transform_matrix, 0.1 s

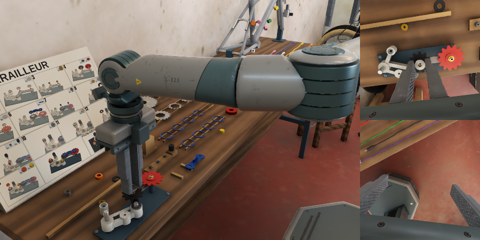R 326 -500 1009, 0 0 -100, -56 -83 0, 128. L 479 740 852, 0 0 -100, 0 -100 0, 22. Base. Camera 55 1179 1323, 50 -74 -46, -83 -56 0
right matrix: 0.825 -0.565 0.002 0.326 -0.565 -0.825 0.001 -0.500 0.002 -0.002 -1.000 1.009; gripper: 0.128
left matrix: 1.000 0.002 0.001 0.479 0.002 -1.000 0.000 0.740 0.001 0.000 -1.000 0.852; gripper: 0.022
base: 0.000 0.000 0.000

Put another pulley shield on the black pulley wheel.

right matrix: 0.825 -0.565 0.002 0.326 -0.565 -0.825 0.001 -0.500 0.001 -0.002 -1.000 1.009
left matrix: 1.000 0.002 0.001 0.479 0.002 -1.000 0.000 0.740 0.001 0.000 -1.000 0.850; gripper: 0.021
